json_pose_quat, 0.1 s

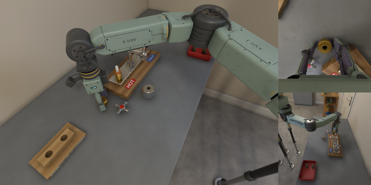R 783 107 784, 0 0 -100, 78 -62 0, 54. Base. Camera 445 286 1243, 40 -50 -77, -80 -60 -3
{"arm": {"position": [0.783, 0.107, 0.784], "rotation": [0.001, 0.901, 0.433, -0.002], "gripper": 0.054}, "base": [0.000, 0.000, 0.000]}

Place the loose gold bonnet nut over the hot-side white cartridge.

{"arm": {"position": [0.784, 0.107, 0.782], "rotation": [0.001, 0.902, 0.433, -0.002]}}
